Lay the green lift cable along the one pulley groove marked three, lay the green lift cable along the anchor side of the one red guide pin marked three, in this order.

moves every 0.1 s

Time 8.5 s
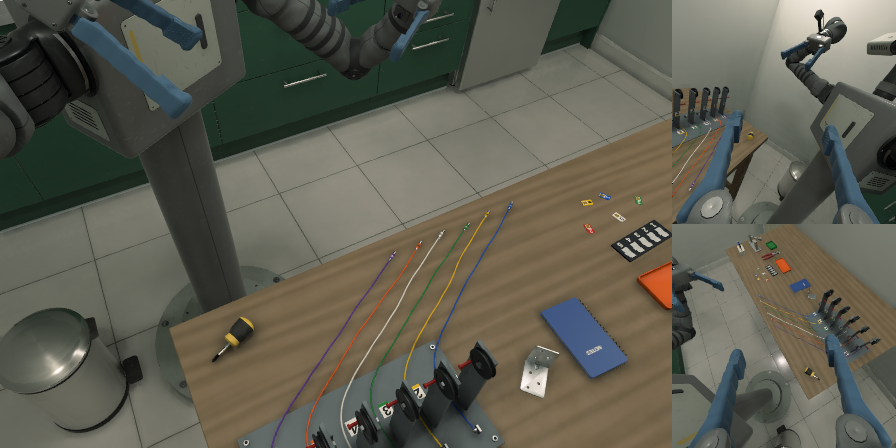C551 R462586377568573504508498400124e396586309 L516609442434507425426477563124e519672521

R500500500500500500491 L500500500500500500490
R509504498500505500500 L507510498503500497500
R524510495501512499483 L518524494508500492481
R538516493502519498500 L528538490512501488500
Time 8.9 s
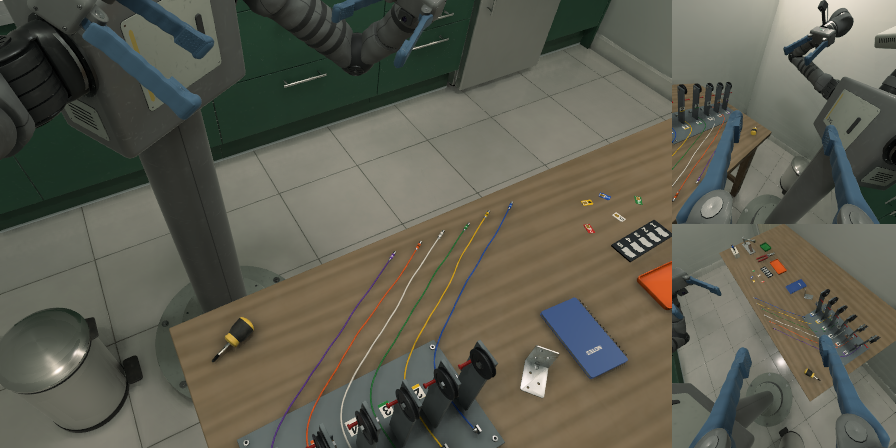C551 R466588376568573500501498400107e398585309 L519613441434513426425477562122e520670523

R544520492502522498491 L533545489515501486471
R545522492502524498500 L535549488516501485500e521467520
R544525492502524497492 L536550489516500484491e521467515
R543528493502525497500 L537550489516500484500e520468510
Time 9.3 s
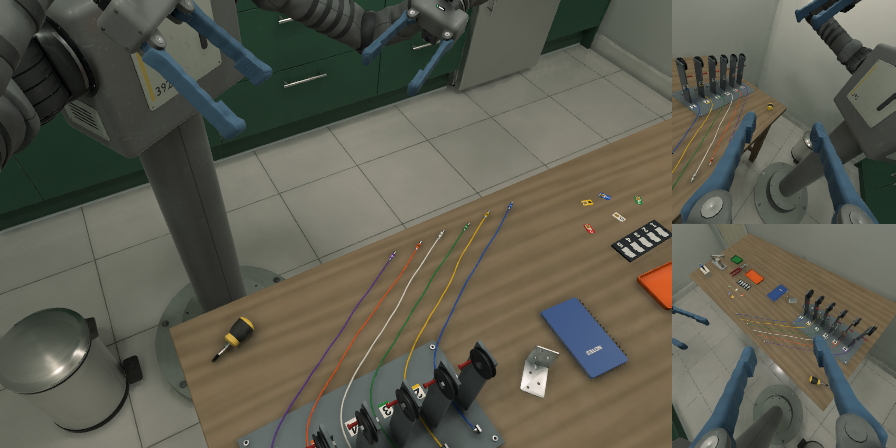C551 R480595373567572484475501403089e408581311 L530629437437536431423480560086e527659529

R541531493501525497491 L536549489516500483490e520469506
R539534495501525497500e537484516 L536549489516500483500e520471501
R537537496501525497492e534480519 L537549489517500483491e519473496
R535540497502525497500e534477521 L537549489516500484500
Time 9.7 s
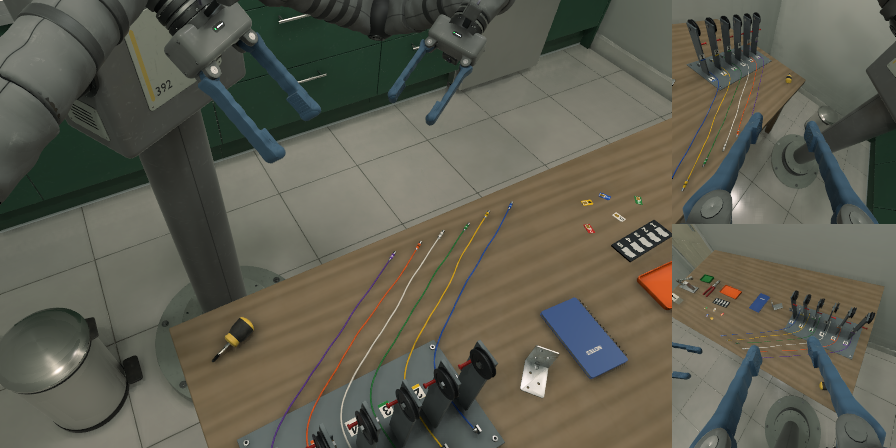C551 R493606371562571467450504414072e421577316 L541645433445558440420484558067e533650530

R533542497502525497491e536478524 L537548489516500484490
R531546498502524497500e538478528 L537548490516500484500
R529548499502524497492e540479532 L537548490516500483491
R528551500502524497500e542481536 L537548489516500483500
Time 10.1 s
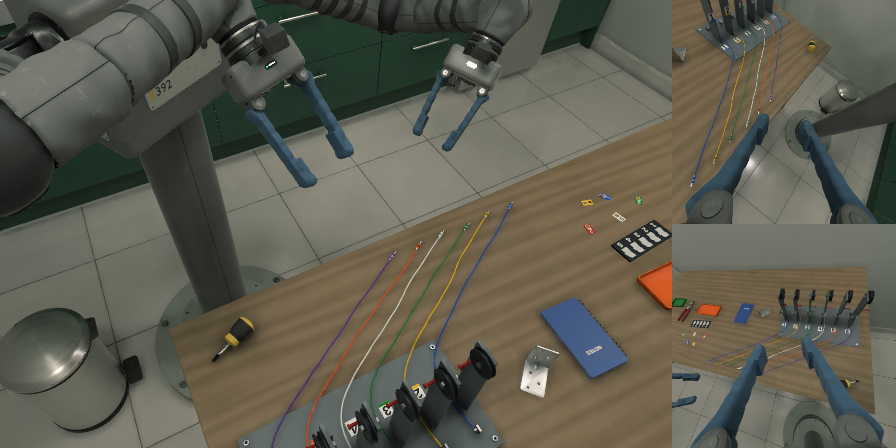C551 R503621371553570452428507431055e433570324 L553660429456576452418488556048e539644525

R526554501502525498491e545485539 L537548489516500483490
R524557502502525498500e547490543 L537547489516500483500
R522560503502524498492e547496545 L537547489516500483491
R520563504502524497500e547502546 L537547489516500483500
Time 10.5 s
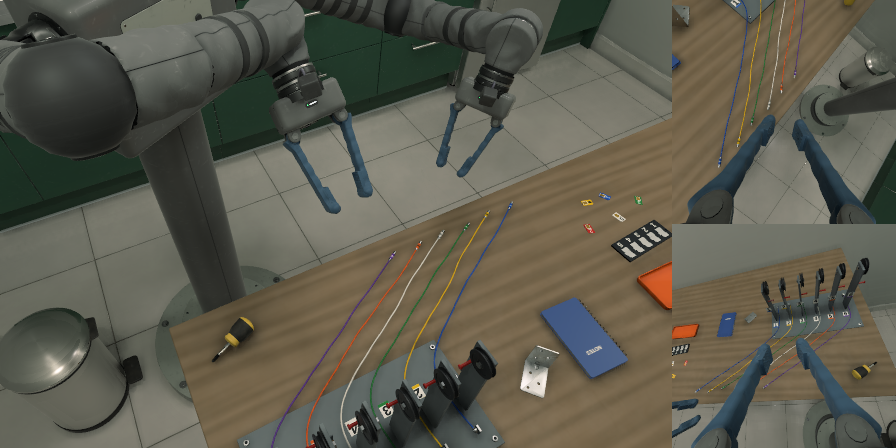C551 R511639371539570441412510453038e448566337 L565676426470590467417493555029e543640517

R518565505502524497491e547515543 L537546489516501483490
R516566506502524497500 L537546489516501483500
R515567507502523498500 L537545489516501484500e507493466
R511555506502518498500 L529536491512500487500e506492473
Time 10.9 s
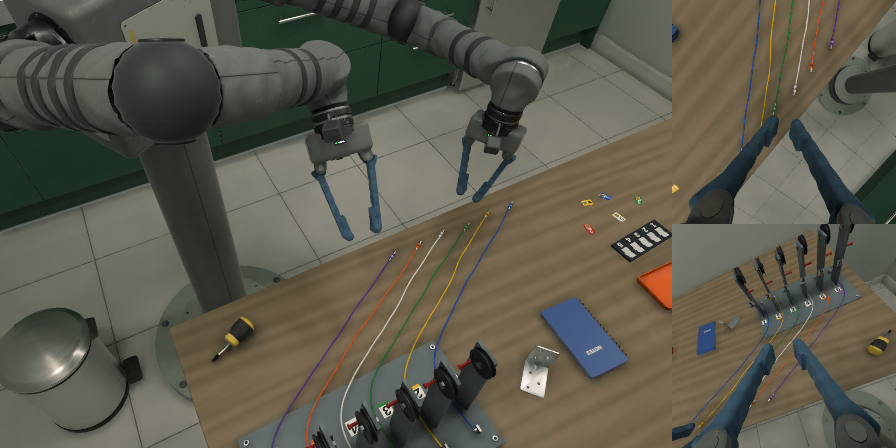C551 R516661373524571434403513478029e464573350 L576691422486598484417497555019e545638506

R507535504502511499500 L518521494507500491500e504494484
R503516502501505499500 L508509497503500495500
hold
hold
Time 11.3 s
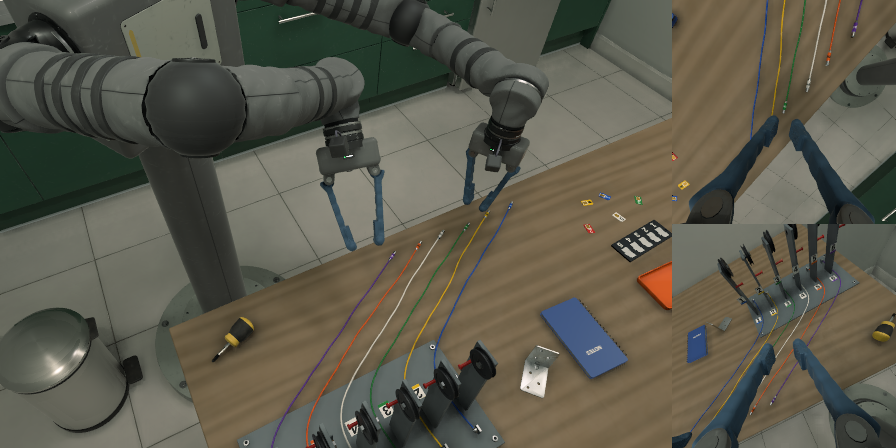C551 R518667374520571433402514485029e468581354 L580694421492599488417500555019e546637502

hold
L499502499501500499500
L496512494504501497500e501497492
L493523489508502495500e503494483
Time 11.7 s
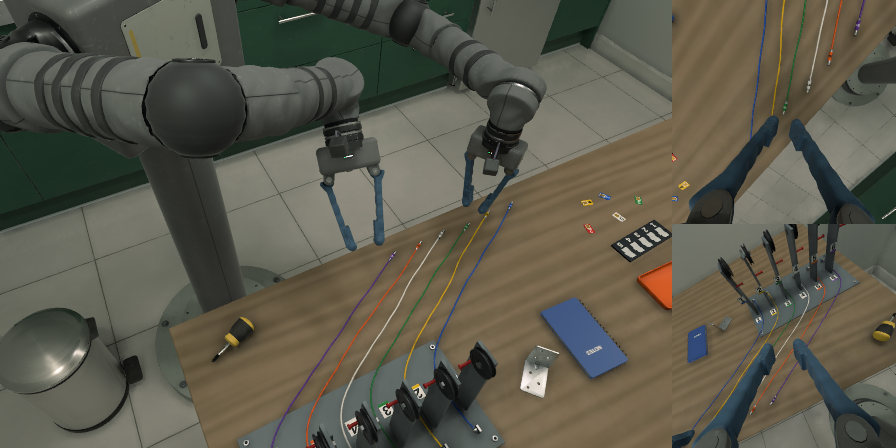C551 R518667374520571433402514485029e468581354 L579696420494599491417500556019e546637501

L491529487509503494500e503494479
L493529489508503494500
L495526493506502496500
L497522496
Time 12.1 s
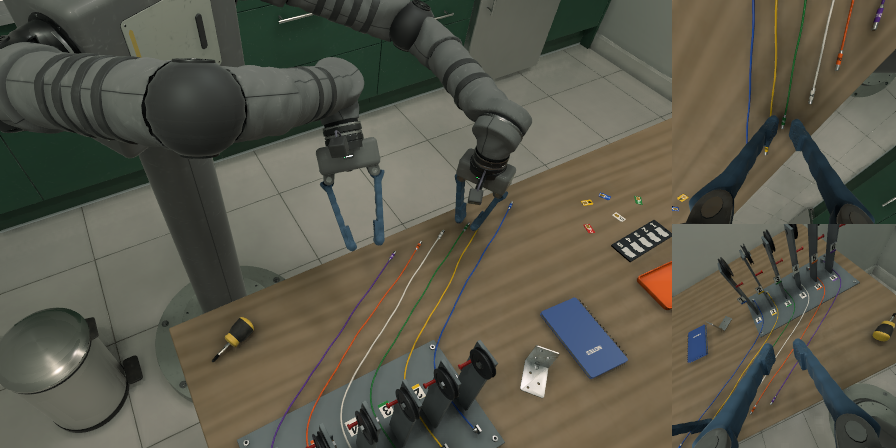C551 R518667374520571433402514485029e468581354 L577705417499600499419500558019e546636495

L499518498
L499513499
L500508500
hold
L500506500500500500491
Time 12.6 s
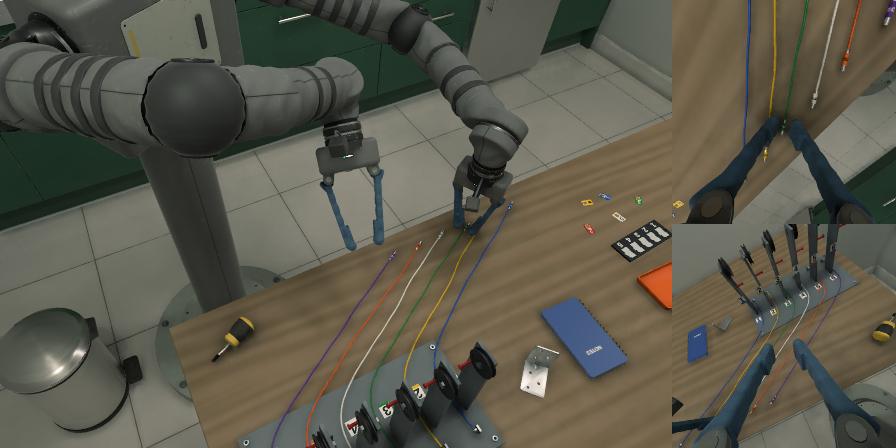C551 R518667374520571433402514485029e468581354 L577708416500600500419500558018e546637494

L500506500500500500491
L500506500500500500491
hold
L499505500500500500495
hold
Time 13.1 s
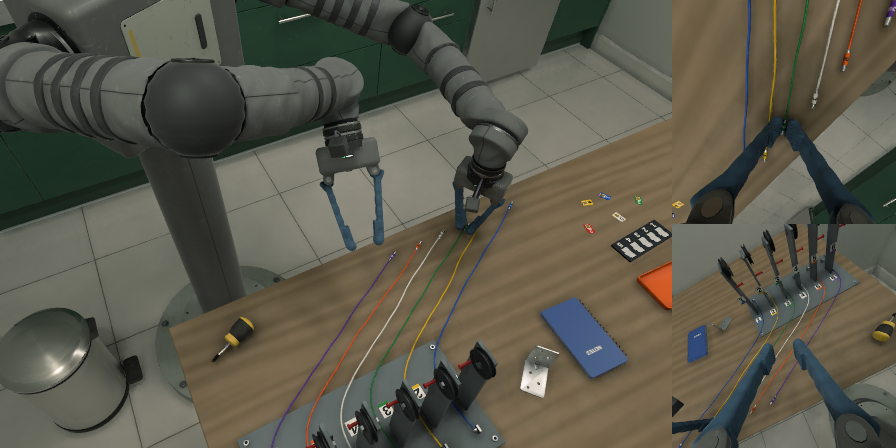C551 R518667374520571433402514485029e468581353 L577709416500600500419500558009e546637494

hold
hold
hold
hold
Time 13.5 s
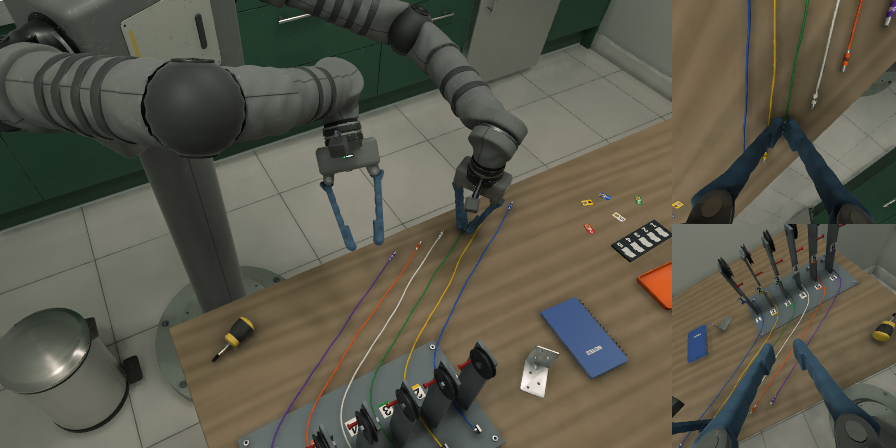C551 R518667374520571433402514485029e468581353 L577709416500600500418500558003e546638494

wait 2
R506507500504504496500e501504499 L500489500499500501500
R512515499507509492500e501509497 L499473499497498502500
R517521498510512490500e501517494 L499454498493496504500
R519522499511513488500 L498441496489494506500
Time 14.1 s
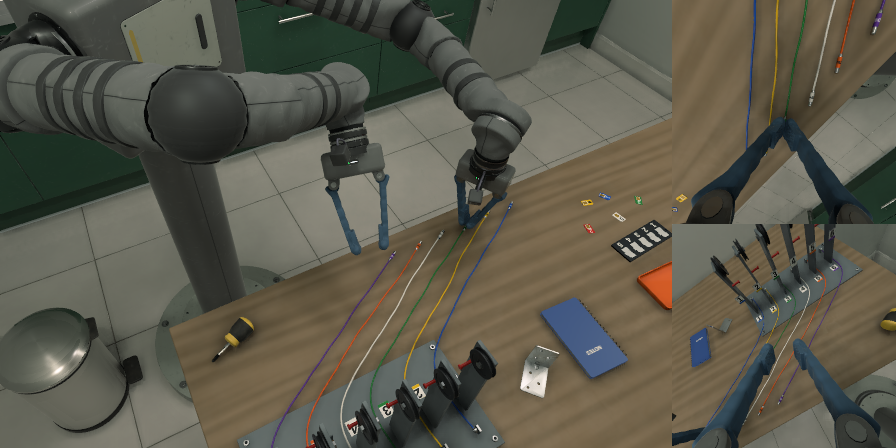C551 R520670373520574435402521493029e469583353 L576702416498600497417500556000e547635496

R519523499511513488500e501523492 L498433496486493508500
R517520499509512489500e501518494 L498439496487493508500
L498459498491495506500
hold
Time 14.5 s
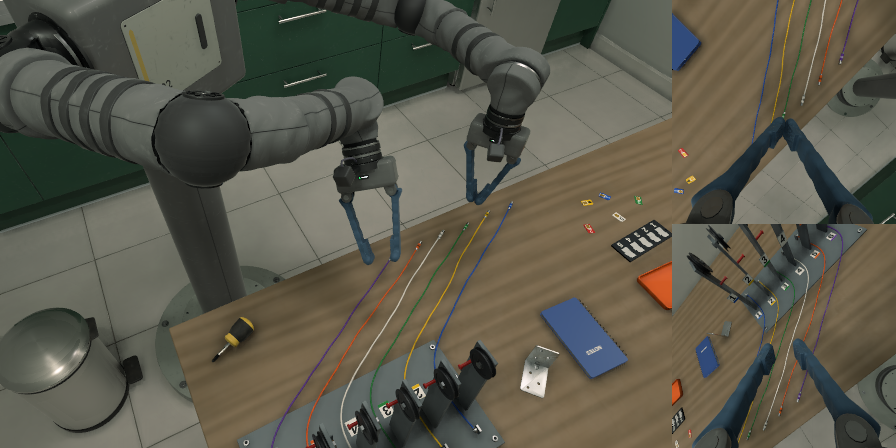C551 R526677373520578440406532509029e469589351 L576683415491598483413501550000e548630502

hold
hold
hold
L504512505503503498510
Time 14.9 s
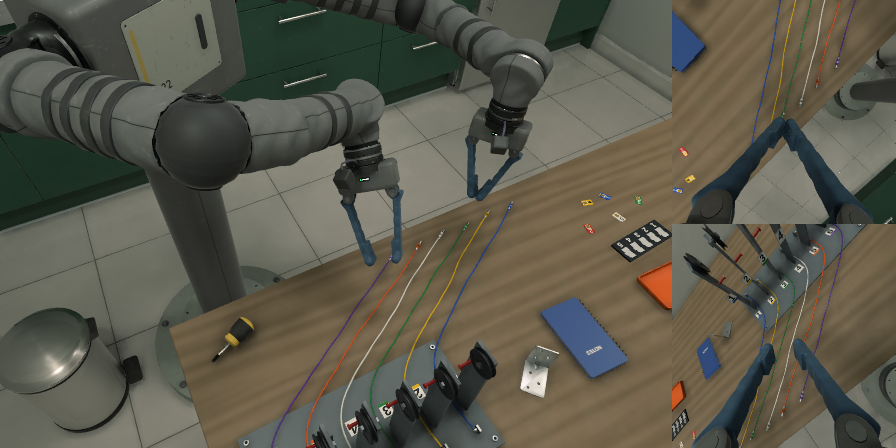C551 R526677373521578441406533510029e469589351 L576682415490598482413501549000e548629502

L508525510507506496519
L511535514510509495500
L512535515510509494500
L509526511507507496500
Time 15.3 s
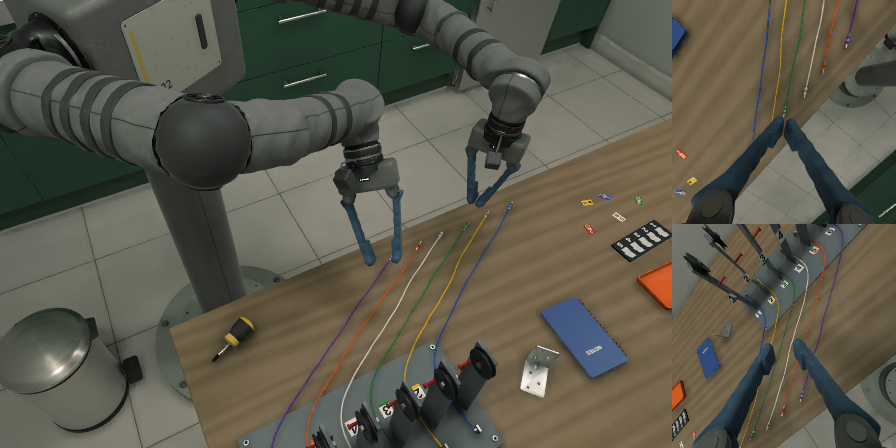C551 R526677373521578441406533510029e469589351 L578691418494599491417500556011e548630501

hold
hold
L501502501501500499500
hold
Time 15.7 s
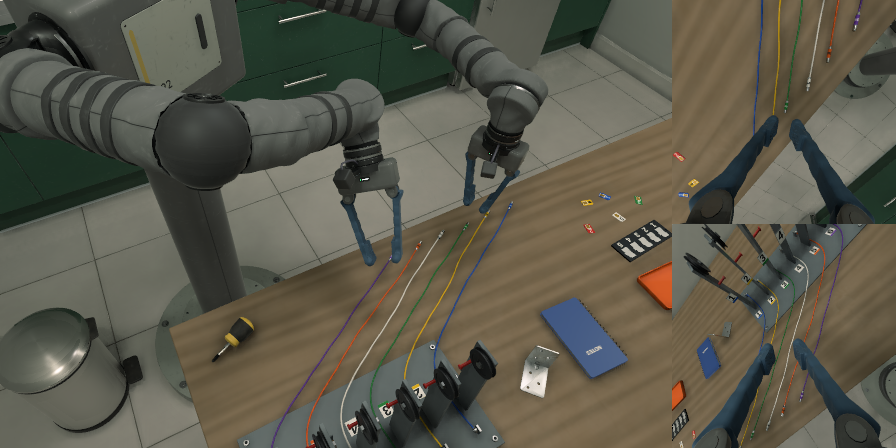C551 R526677373521578441406533510029e469589351 L580694420495600494419500559019e548630500

hold
hold
hold
L496512495502499499500
L492523491504499497500
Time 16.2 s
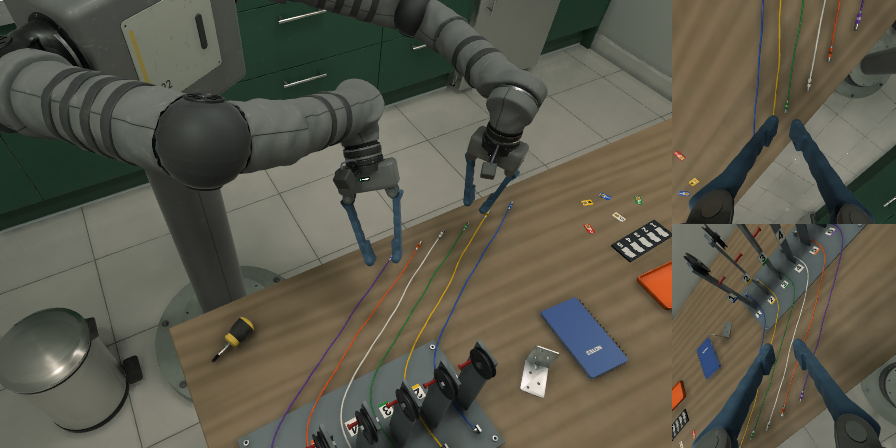C551 R526677373521578441406533510029e469589351 L580695420496600495419500558019e548630499

L490531489505499497500
L492530490504499497500
L495527494
L497523497
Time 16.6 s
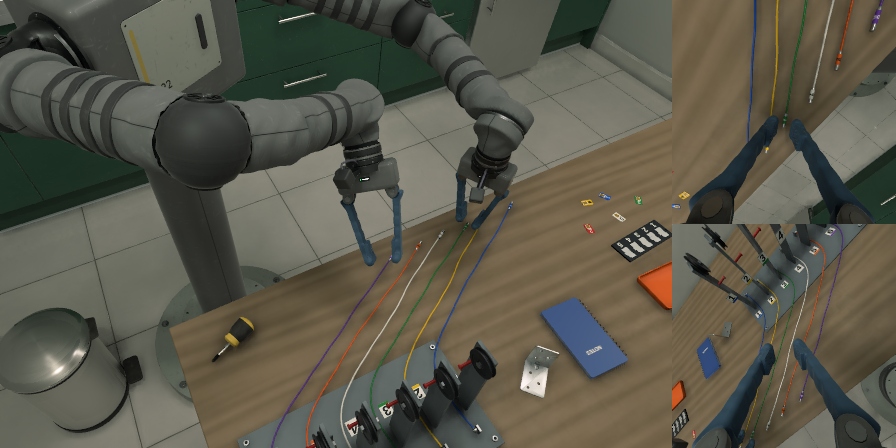C551 R526677373521578441406533510029e469589351 L577705417499600500418499558019e547634495

L499518499
L499513499500500499500
L499509500
L499506500500500500491
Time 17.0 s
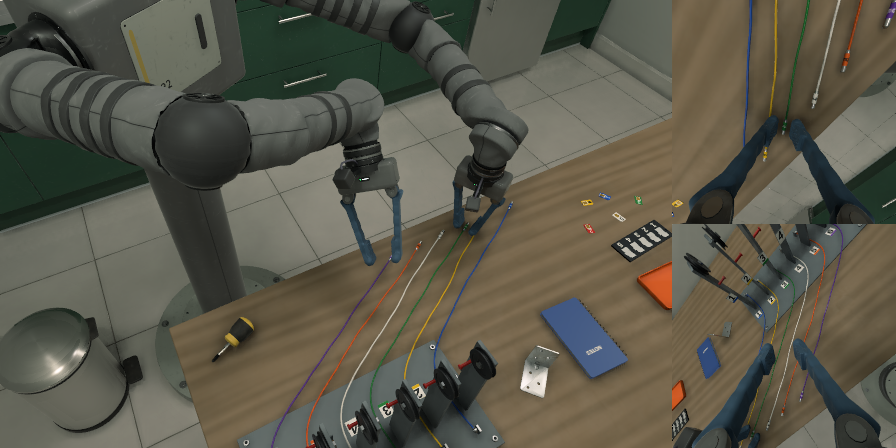C551 R526677373521578441406533510029e469589351 L577708416500600500418500557019e546636494

L499506500500500500491e497507499
L499506500500500500491
hold
L500506500500500500490
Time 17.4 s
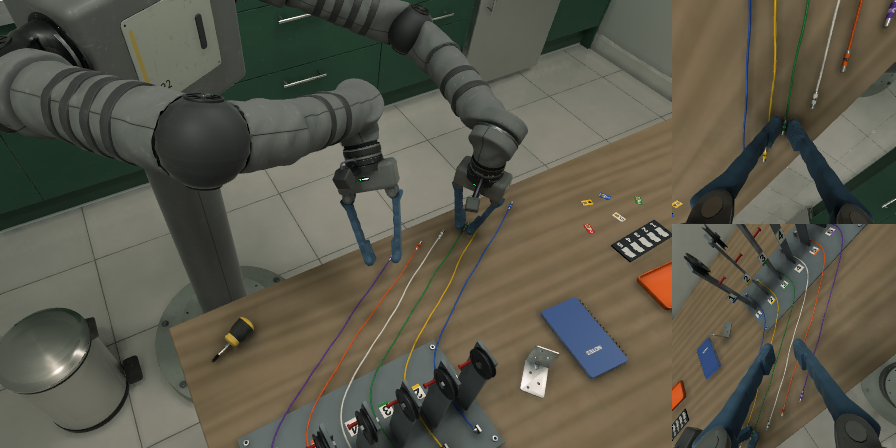C551 R526677373521578441406533510029e469589351 L577709417500600500418500557010e546637494

hold
hold
hold
hold
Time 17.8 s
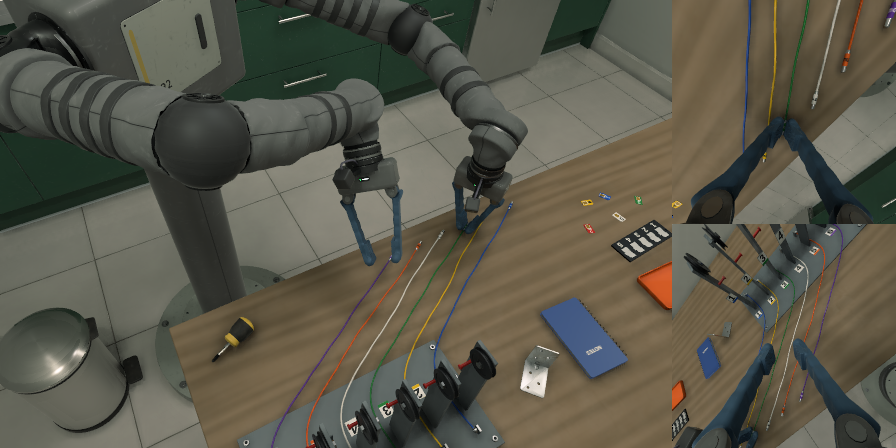C551 R526677373521578441406533510029e469589351 L577709416500600500418500557003e546638494

hold
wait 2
R507509499504505496500 L500489499499499501500
R514517499508509492500 L499473499497498502500
R519523499511513488500 L499454497493496504500
